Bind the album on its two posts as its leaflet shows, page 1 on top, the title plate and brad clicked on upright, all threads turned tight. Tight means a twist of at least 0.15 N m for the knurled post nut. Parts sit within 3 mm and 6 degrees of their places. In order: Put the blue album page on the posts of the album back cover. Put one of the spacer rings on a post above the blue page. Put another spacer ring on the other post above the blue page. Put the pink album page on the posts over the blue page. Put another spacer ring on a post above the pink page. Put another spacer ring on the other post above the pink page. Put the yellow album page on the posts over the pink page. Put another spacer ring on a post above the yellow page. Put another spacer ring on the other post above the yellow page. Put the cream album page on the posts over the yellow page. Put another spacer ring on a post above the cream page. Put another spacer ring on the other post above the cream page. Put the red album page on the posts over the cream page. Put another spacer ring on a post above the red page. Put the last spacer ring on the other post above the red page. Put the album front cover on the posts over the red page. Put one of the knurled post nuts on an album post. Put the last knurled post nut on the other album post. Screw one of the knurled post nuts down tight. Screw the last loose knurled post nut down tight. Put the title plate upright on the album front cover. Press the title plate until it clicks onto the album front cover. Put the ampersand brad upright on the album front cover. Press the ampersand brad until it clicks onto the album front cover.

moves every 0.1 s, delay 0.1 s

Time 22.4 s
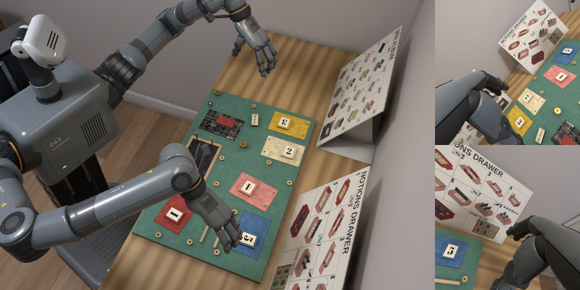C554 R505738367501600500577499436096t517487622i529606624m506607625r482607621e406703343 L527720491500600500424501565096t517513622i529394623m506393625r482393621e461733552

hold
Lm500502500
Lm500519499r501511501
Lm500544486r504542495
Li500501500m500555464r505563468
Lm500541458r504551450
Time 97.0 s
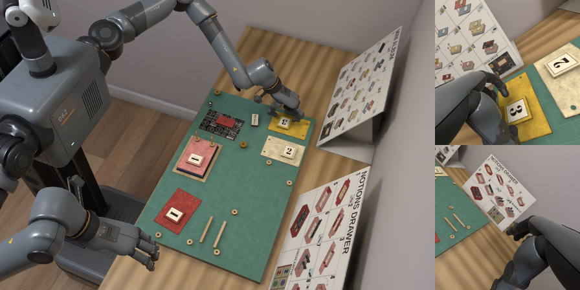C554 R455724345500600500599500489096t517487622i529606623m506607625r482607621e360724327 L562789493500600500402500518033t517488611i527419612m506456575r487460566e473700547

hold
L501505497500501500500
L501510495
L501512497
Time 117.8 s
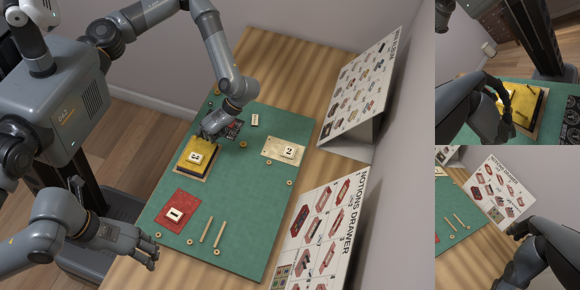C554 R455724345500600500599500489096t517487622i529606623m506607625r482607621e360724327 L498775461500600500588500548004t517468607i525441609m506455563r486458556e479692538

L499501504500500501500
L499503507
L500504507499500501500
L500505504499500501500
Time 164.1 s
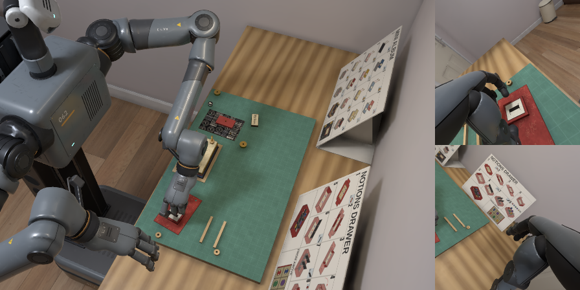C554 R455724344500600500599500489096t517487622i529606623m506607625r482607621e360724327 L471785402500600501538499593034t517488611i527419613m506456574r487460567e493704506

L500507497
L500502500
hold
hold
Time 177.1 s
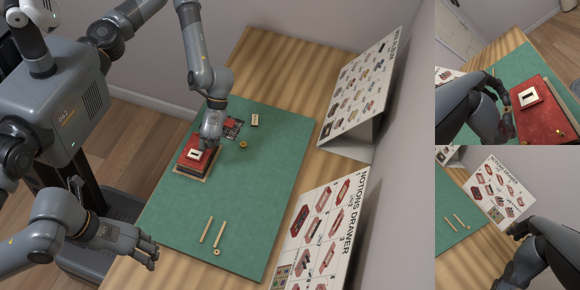C554 R455724345500600500599500489096t517487622i529606623m506607625r482607621e360724327 L496773455500600499519501598004t517469607i525442609m506455564r487458557e468690550

L509509516
L504508508
hold
hold
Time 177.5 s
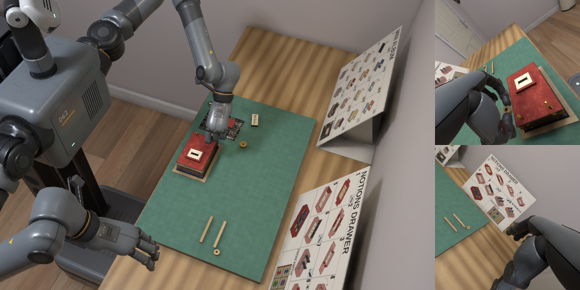C554 R455724345500600500599500489096t517487622i529606623m506607625r482607621e360724327 L499775461500600500520500598004t517469607i525442609m506455564r487458557e464690553

hold
L498501504499500503500
L497503507498500505500
L498504506497500505500
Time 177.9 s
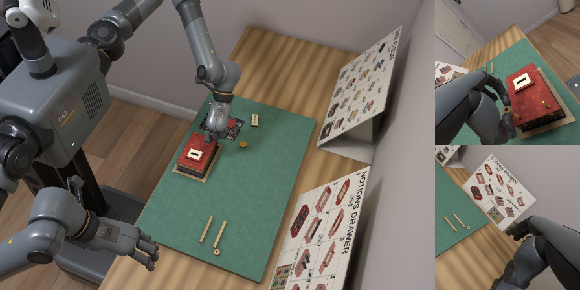C554 R455724344500600500599500489096t517487622i529606623m506607625r482607621e360724327 L499776462497600499520501598004t517469607i525442609m506455564r487458557e464690553

L498505503498500504500
L499506501
L500506500
hold
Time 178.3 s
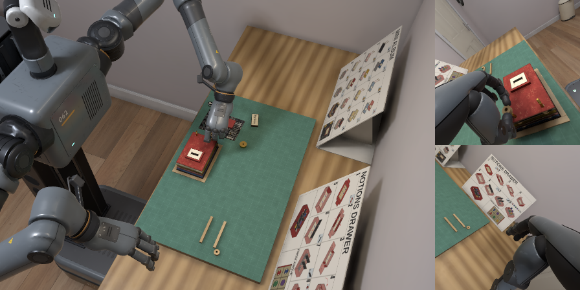C554 R455724345500600500599500489096t517487622i529606623m506607625r482607621e360724327 L498778463493600497519505598004t517469607i525442609m506455564r487458557e464691553

L500501500
hold
hold
L500506500
L500513500
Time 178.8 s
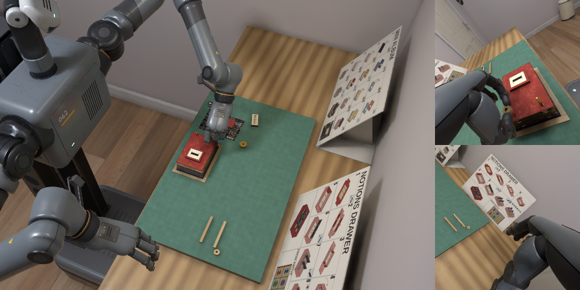C554 R455724345500600500599500489096t517487622i529606623m506607625r482607621e360724327 L498779463493600497520505598004t517469607i525442609m506455564r487458557e465691553

L500514501
L499510501
L499505500
hold
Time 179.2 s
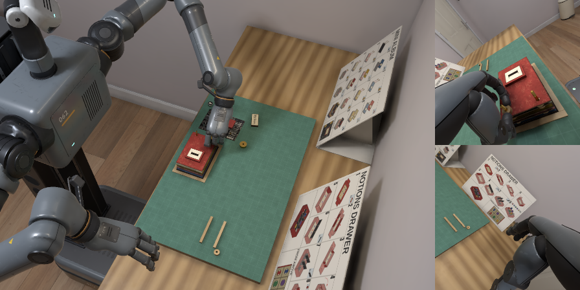C554 R455724345500600500599500489096t517487622i529606623m506607625r482607621e360724327 L498784463492600497519505598004t517469607i525442609m506455564r487458557e466693552

Lt501497500i500505497r500499499
hold
hold
hold
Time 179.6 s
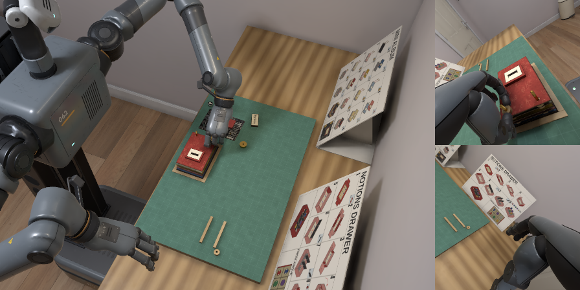C554 R455724345500600500599500489096t517487622i529606623m506607625r482607621e360724327 L498784463493600497519505598004t517469607i525442609m506455564r486457556e466693552

Li500504498
Lt500499500i500501500
Lt500501500i500499500
Lt500502500i500499500
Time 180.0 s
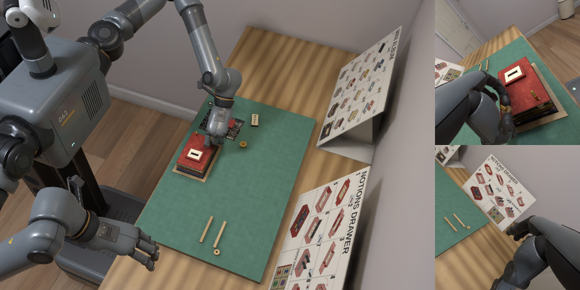C554 R455724345500600500599500489096t517487622i529606623m506607625r482607621e360724327 L498784463493600497519505598004t517469607i525441609m506455564r486457556e466693552

Lt500503500i500498500
Lt500503500i500497500
Lt500505501i501493500m500500502r500501502
Li501493500m500501505r500501505
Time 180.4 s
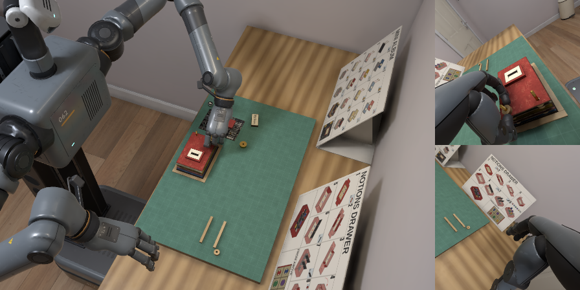C554 R455724345500600500599500489096t517487622i529606623m506607625r482607621e360724327 L498784463493600497519505598009t517472607i525439608m506455564r486457556e466693552

Lt500501501i501494501m500502507r500501505
Li500496500m500501507r500501505
L500498500i500497501m500500506r500501505
L500489500r500501504
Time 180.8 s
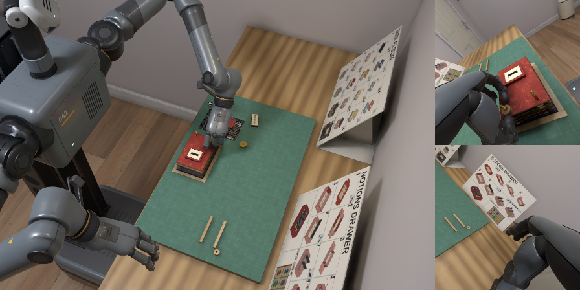C554 R455724345500600500599500489096t517487622i529606623m506607625r482607621e360724327 L498784463493600497519505598013t517474608i526432609m506457572r487459562e466693552

L500479498i500501500r500501503
L501472490500501500500i500503500e499490498
L502471479500503499500
L502485465500505499500
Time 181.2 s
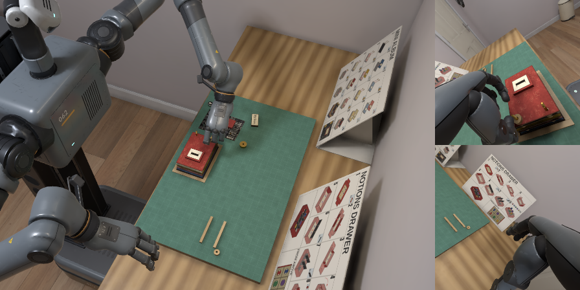C554 R455723345500600500599500489096t517487622i529606623m506607625r482607621e360724327 L498774460493600497521505598013t517474608i526433609m506456574r487460566e465691553

L503501454500505500500
L503508450500505499500
L503508450500505498500e531507462
L502508450500505499500e529507458
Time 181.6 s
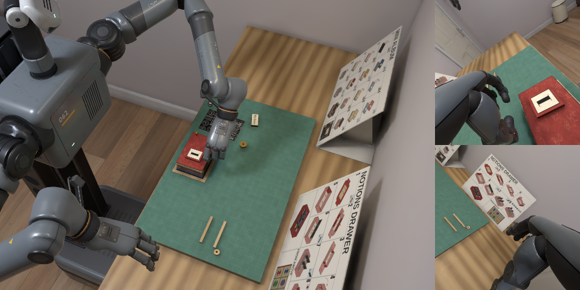C554 R455724344500600500599500489096t517487622i529606623m506607625r482607621e360724327 L499774441494600498529504596012t517474608i526434609m506456574r487460566e477693542

L502508450500505499500e525509457
L502508450500505498500
L503508451500505498500
L503508451499504498500
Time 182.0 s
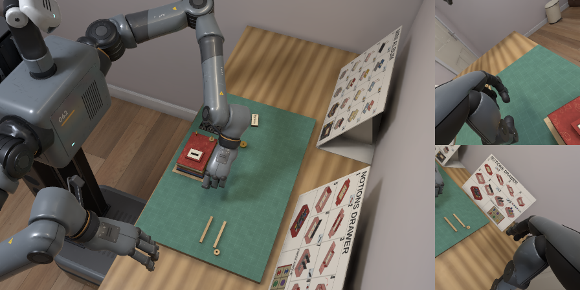C554 R455724344500600500599500489096t517487622i529606623m506607625r482607621e360724327 L500778419495600500536502593012t517474608i526434609m506456574r487460566e488697522

L503509451499504498500e510512454
L503508451500505498500e507512450
L503508450500505498500e503515450
L502508450500505498500e498517450
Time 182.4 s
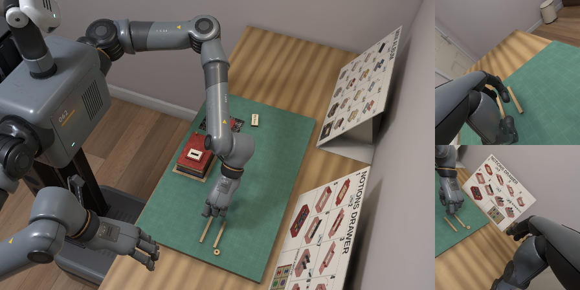C554 R455724345500600500599500489096t517487622i529606623m506607625r482607621e360724327 L501781397497600500543501590012t517474608i526434609m506456574r487460566e493703501

L502508452500505499500e494518448
L503508454499505499500e489516451
L503508458499504498500
L502511471499503498500
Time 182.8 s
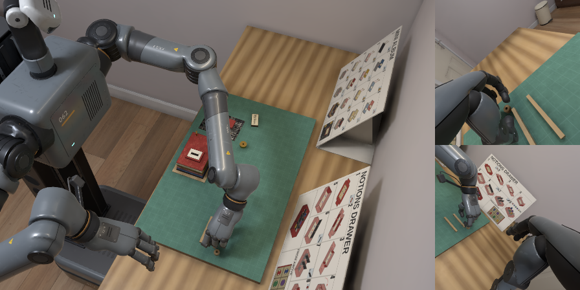C554 R455724344500600500599500489096t517487622i529606623m506607625r482607621e360724327 L503785376499600500550501587012t517474608i526434609m506456574r487460566e491711478

L500515484500502499500
L501510494
L501503499
hold
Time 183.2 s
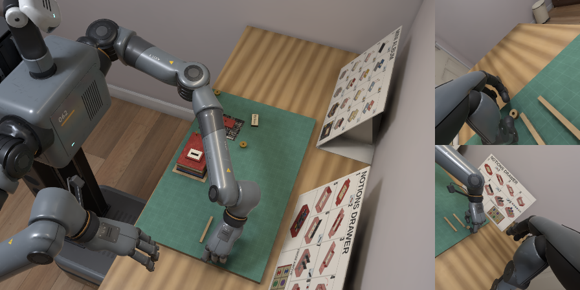C554 R455724344500600500599500489096t517487622i529606623m506607625r482607621e360724327 L503789369499600500552500585012t517474608i526434609m506456574r487460566e486716467

hold
L500504500
L499508500
L499509500
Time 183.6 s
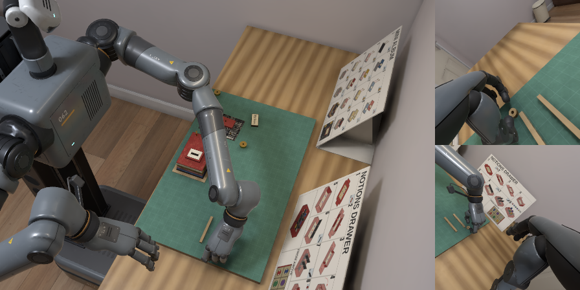C554 R455724345500600500599500489096t517487622i529606623m506607625r482607621e360724327 L503791369500600500552500585012t517474608i526434609m506456574r487460566e486717467

L500510501
L500509501
L499506500
hold
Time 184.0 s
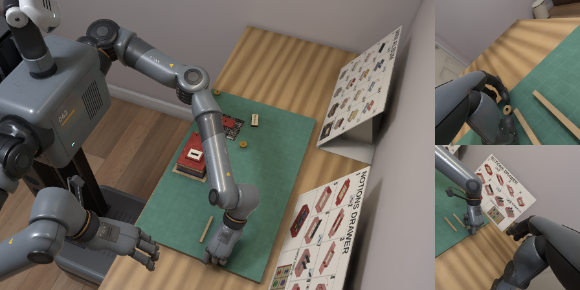C554 R455724345500600500599500489096t517487622i529606623m506607625r482607621e360724327 L503794369500600500552500585012t517474608i526434609m506456574r487460566e485719466

L500501500
Lt500498500i500503500
Lt500496500i500505500
hold
Lt500497500i500505500
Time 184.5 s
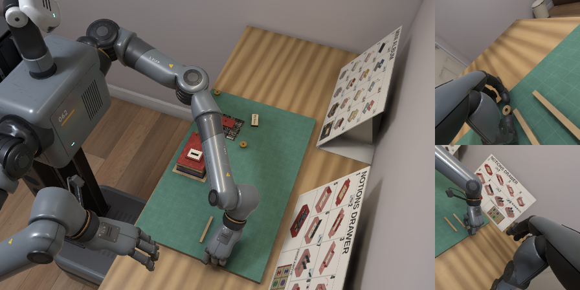C554 R455724345500600500599500489096t517487622i529606623m506607625r482607621e360724327 L502795369500600500552500585008t517472608i525437609m506456574r487460566e485720466

Lt500498500i500505500
Lt500498500i500505500
Lt500502500i500501500
Lt500499499i500501499
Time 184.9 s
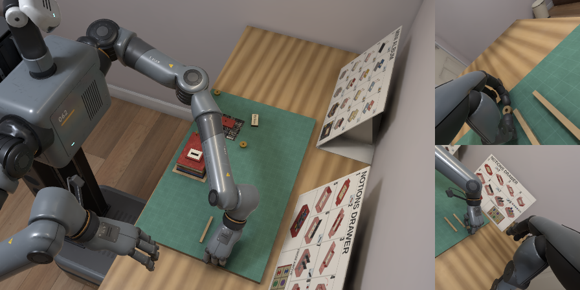C554 R455724345500600500599500489096t517487622i529606623m506607625r482607621e360724327 L502795369500600500552500585005t517470608i525441609m506456574r487460566e485720466

Lt501497498i500503498m500500497r500500497
hold
Lt501496499i500504499m500500497r500500497
Lt500496499m500500497r500500497
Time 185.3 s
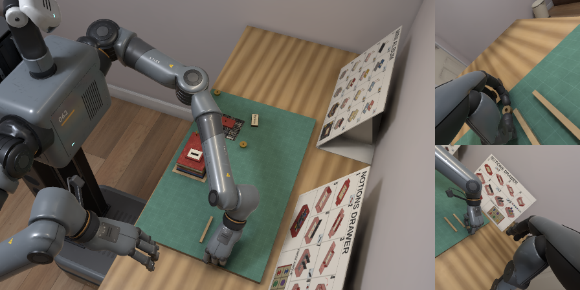C554 R455724344500600500599500489096t517487622i529606623m506607625r482607621e360724327 L503795369500600500552500585004t518470607i525442608m506456572r487460564e485720466

Li499505498m500500497r500500497
Lm500500497r500500497
Lt501495499m500500497r500500497
L500498501
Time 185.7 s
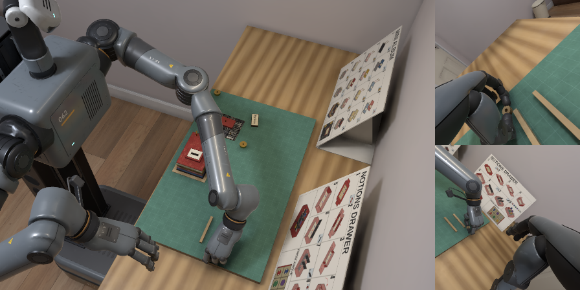C554 R455724344500600500599500489096t517487622i529606623m506607625r482607621e360724327 L502795369500600500552500585003t517469607i525442609m506456568r487460560e485720466

L500489501m500500497r500499498
L500478503499501499500e508485507
L497470513499503500500e512477520
L495469525500505500500m500499498r500499499e514477531
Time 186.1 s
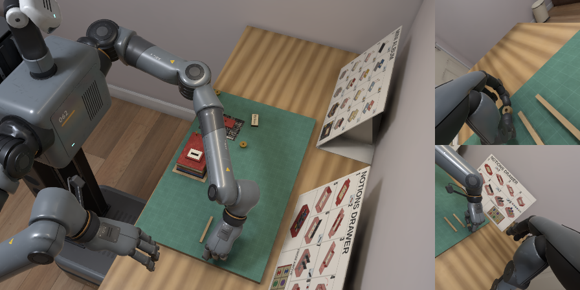C554 R455724344500600500599500489096t517487622i529606623m506607625r482607621e360724327 L502789371501600499553500585003t517469607i525442609m506456565r487459558e487716468

L492477537500507500500
L490487546500508501500
L490493550501508501500
L490495550501508501500e505490544
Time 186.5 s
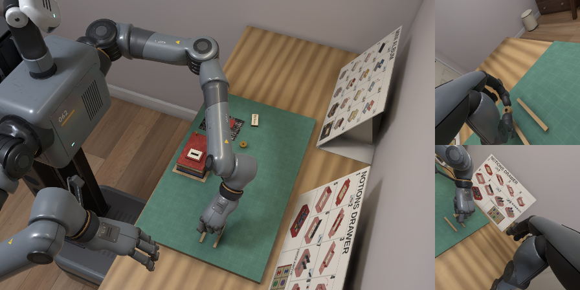C554 R455724345500600500599500489096t517487622i529606623m506607625r482607621e360724327 L499780388501600499561500579004t517469607i525442609m506455563r487458557e492709485

L490495550501508501500e502490544
L490495550500508500500e498491543
L489495550500507500500e495490543
L489496551501507501500
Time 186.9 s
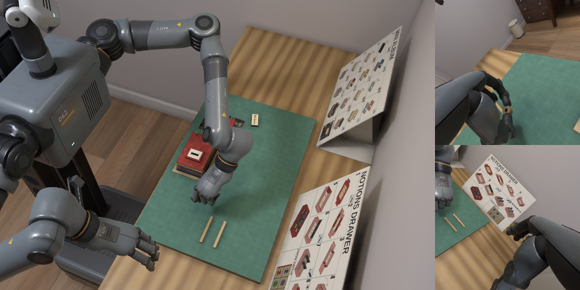C554 R455724345500600500599500489096t517487622i529606623m506607625r482607621e360724327 L494778410501600499570500571004t517469607i525442609m506455563r487458557e493704505

L490494550501508501500
L490496551501508501500
L490495551501508501500e484491539
L490495550501508501500e482488536
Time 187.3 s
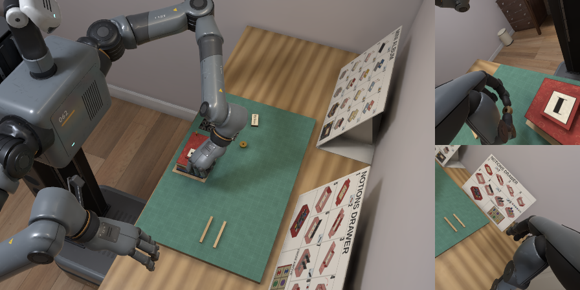C554 R455724345500600500599500489096t517487622i529606623m506607625r482607621e360724327 L490775432501600499578500563004t517469607i525442609m506455563r487458557e488701524

L490495550501508500500e479490536
L490495550501508500500e477490534
L490495549500507501500e475488531
L491497544500507501500
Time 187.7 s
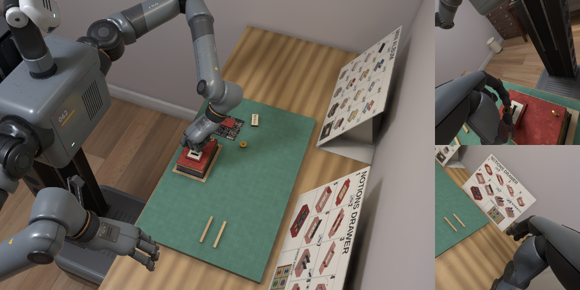C554 R455724345500600500599500489096t517487622i529606623m506607625r482607621e360724327 L485773454501600499584500554004t517469607i525442609m506455563r487458557e479696540

L494503532501505501500
L497510519501503501500
L499509509501502500500
hold
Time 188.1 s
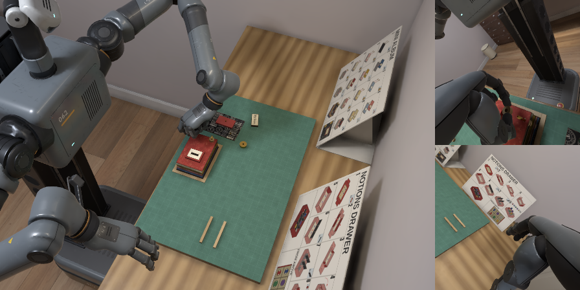C554 R455724345500600500599500489096t517487622i529606623m506607625r482607621e360724327 L483775466500600499587500548004t517469607i525442609m506455563r487458557e471694548

hold
hold
L502501504
L503502507
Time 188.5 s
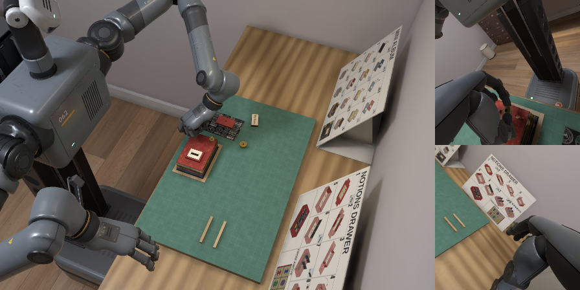C554 R455724345500600500599500489096t517487622i529606623m506607625r482607621e360724327 L483775466500600500588500548004t517469607i525442609m506455563r487458557e471694548

L503504506
L502505504
L501505502
L500505500
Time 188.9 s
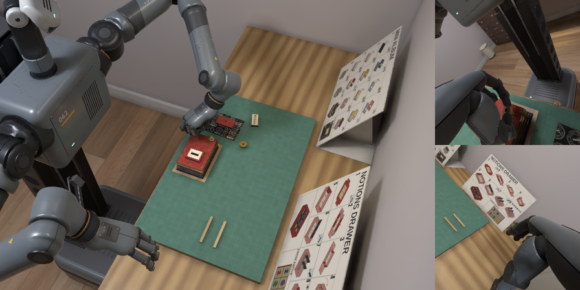C554 R455724345500600500599500489096t517487622i529606623m506607625r482607621e360724327 L484777469500600500588500548004t517469607i525442609m506455563r487458557e470694549

L499504500
hold
L500500500
hold
L500501500
L500506500
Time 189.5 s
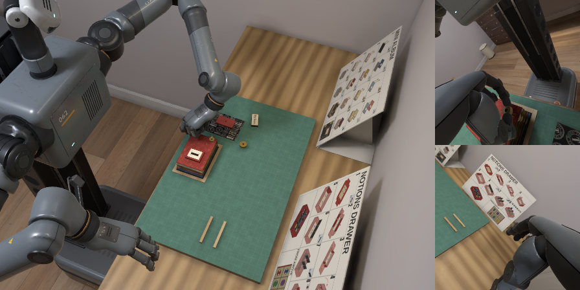C554 R455724345500600500599500489096t517487622i529606623m506607625r482607621e360724327 L484778469500600500588500548004t517469607i525442609m506455563r487458557e471695549

L500512500
L500513500
L500510500
L500505500
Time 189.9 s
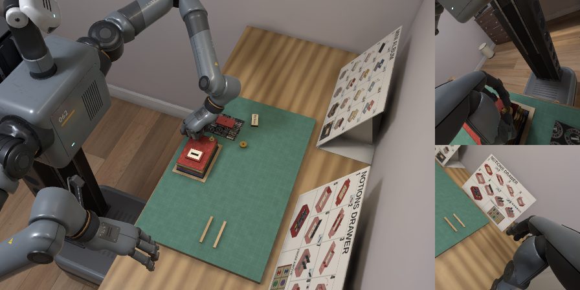C554 R455724345500600500599500489096t517487622i529606623m506607625r482607621e360724327 L484783469500600500588500548004t517469607i525442609m506455563r487458557e472696548

hold
Lt502496499i499506497r500499499
hold
hold
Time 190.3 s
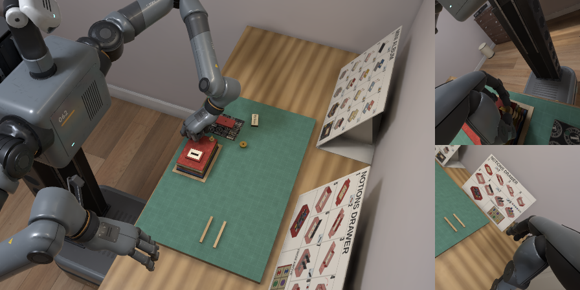C554 R455724345500600500599500489096t517487622i529606623m506607625r482607621e360724327 L484784469500600500588500548004t517469607i525442609m506455563r487458557e472697548

hold
hold
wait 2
Lt501497499i500504498
Lt501499500i500502499
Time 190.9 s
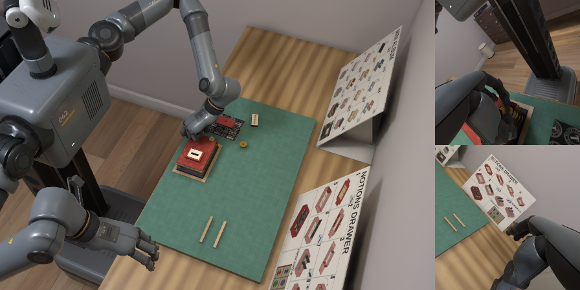C554 R455724345500600500599500489096t517487622i529606623m506607625r482607621e360724327 L484784469500600500588500548004t517469607i525442609m506455563r486457556e472697548

Lt500501500i500499500
Lt500501500
Lt500502500i500498500
L500501500t500503500i500497500
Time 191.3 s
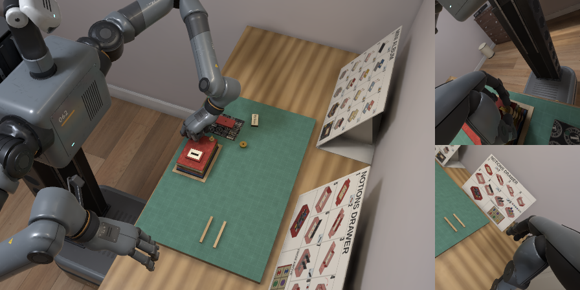C554 R455724345500600500599500489096t517487622i529606623m506607625r482607621e360724327 L484784469500600500588500548006t517470607i525441609m506455563r486457556e472697548

Lt500505500i501493500m500500501r500500501
Lt500505501i501491501m500501505r500501505
Li501492501m500500506r500503506
Lt500501500i501494501m500500506r500502507
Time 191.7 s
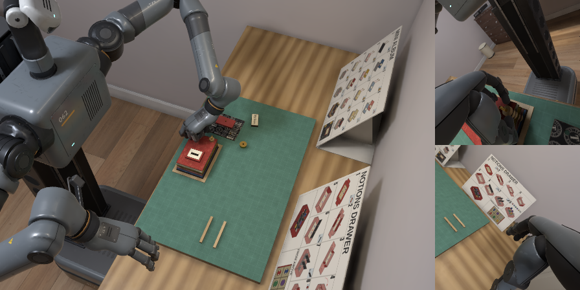C554 R455724345500600500599500489096t517487622i529606623m506607625r482607621e360724327 L484784469500600500588500548013t517475607i526436608m506456565r486458558e472697548

L500499500t500504500i501493500m500500506r500501505
L500491500t500510501i501488500m500500505r500500504
L501481501499499500500i501486500m500500504
L506474506499493500500t500505500i500495500
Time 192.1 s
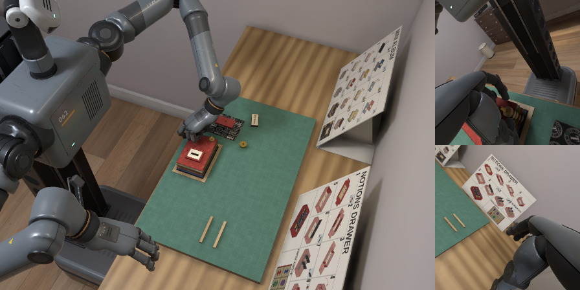C554 R455724345500600500599500489096t517487622i529606623m506607625r482607621e360724327 L484782469500600500588500548022t517480608i526426609m506456573r487460565e471696548

L513473513500486500500i500501500r500500501
L522488522500479500500t500499499i500504500
L530506530500473501500
L533515533501470501500
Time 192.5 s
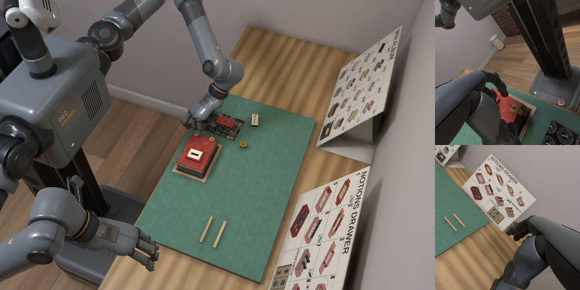C554 R455724344500600500599500489096t517487622i529606623m506607625r482607621e360724327 L490773474501600499576500565029t517485608i527422609m506456575r487460567e464691554

L533516533501470500500
L530519530500471499500
L524521525500474499500
L515522516501481500500
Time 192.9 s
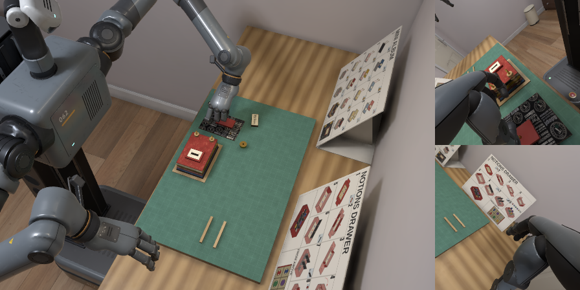C554 R455724345500600500599500489096t517487622i529606623m506607625r482607621e360724327 L504781488500600499540501592028t517484608i527423609m506456575r487460567e457691558

L508521507501489500500
L503513502500495499500
hold
L499500500
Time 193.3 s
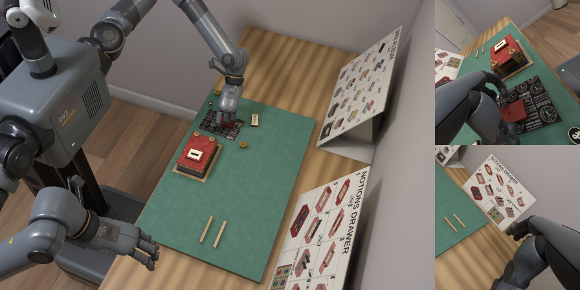C554 R455724345500600500599500489096t517487622i529606623m506607625r482607621e360724327 L509789492500600500521500598028t517484608i527423609m506456575r487460567e457692558

hold
hold
L500504499500501500500
L500507498
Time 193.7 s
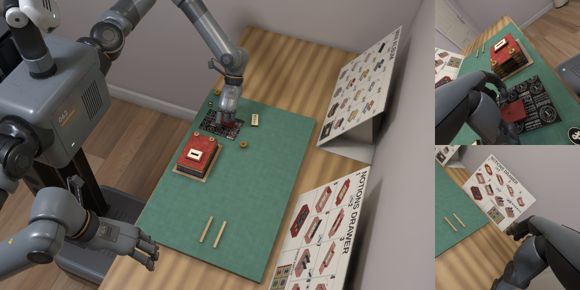C554 R455724345500600500599500489096t517487622i529606623m506607625r482607621e360724327 L509789492500600500520500598028t517484608i527423609m506456575r487460567e457692558

L501509498500501500500e507501496
L501509498
L501508498
L500506500
